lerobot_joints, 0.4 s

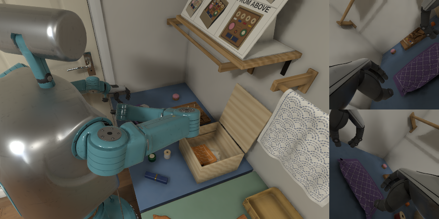R joints 82 14 -108 117 18 -93 107, 442 1 83, 21 1 -98, 98 7 21, 36, tips 15 21 124, 21 73 126, 4 73 125. L joints 23 46 -36 127 13 -65 45, 483 202 86, 24 -5 -97, -96 17 -24, 28, tips 15 -25 124, 21 -68 125, 4 -68 125. Torso joints 276. Base. Camera -71 -524 807, 59 46 -67, 62 -78 2
{"right_j1.pos": 82.1, "right_j2.pos": 14.3, "right_j3.pos": -108.1, "right_j4.pos": 117.0, "right_j5.pos": 17.9, "right_j6.pos": -92.8, "right_j7.pos": 107.4, "right_grip.pos": 38, "right_thumb_x.pos": 15.0, "right_thumb_y.pos": 21.5, "right_thumb_z.pos": 124.4, "right_index_x.pos": 20.9, "right_index_y.pos": 72.5, "right_index_z.pos": 125.6, "right_middle_x.pos": 4.1, "right_middle_y.pos": 72.7, "right_middle_z.pos": 125.2, "left_j1.pos": 22.9, "left_j2.pos": 46.1, "left_j3.pos": -36.0, "left_j4.pos": 126.7, "left_j5.pos": 12.7, "left_j6.pos": -64.6, "left_j7.pos": 44.9, "left_grip.pos": 29, "left_thumb_x.pos": 14.9, "left_thumb_y.pos": -25.5, "left_thumb_z.pos": 124.4, "left_index_x.pos": 20.8, "left_index_y.pos": -68.0, "left_index_z.pos": 125.2, "left_middle_x.pos": 4.3, "left_middle_y.pos": -68.1, "left_middle_z.pos": 125.4, "t1.pos": 275.6, "forward.pos": 0.0, "left.pos": 0.0, "turn_left.pos": 0.0}

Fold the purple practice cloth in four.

{"right_j1.pos": 87.9, "right_j2.pos": 19.3, "right_j3.pos": -109.4, "right_j4.pos": 116.7, "right_j5.pos": 22.3, "right_j6.pos": -74.8, "right_j7.pos": 96.1, "right_grip.pos": 48, "right_thumb_x.pos": 15.0, "right_thumb_y.pos": 15.6, "right_thumb_z.pos": 124.4, "right_index_x.pos": 20.9, "right_index_y.pos": 77.3, "right_index_z.pos": 125.6, "right_middle_x.pos": 4.1, "right_middle_y.pos": 77.5, "right_middle_z.pos": 125.2, "left_j1.pos": 25.9, "left_j2.pos": 45.7, "left_j3.pos": -35.3, "left_j4.pos": 126.5, "left_j5.pos": 15.8, "left_j6.pos": -69.9, "left_j7.pos": 45.0, "left_grip.pos": 29, "left_thumb_x.pos": 15.0, "left_thumb_y.pos": -25.2, "left_thumb_z.pos": 124.4, "left_index_x.pos": 20.8, "left_index_y.pos": -68.1, "left_index_z.pos": 125.1, "left_middle_x.pos": 4.3, "left_middle_y.pos": -68.0, "left_middle_z.pos": 125.4, "t1.pos": 275.6, "forward.pos": -0.2, "left.pos": 0.0, "turn_left.pos": 0.0}
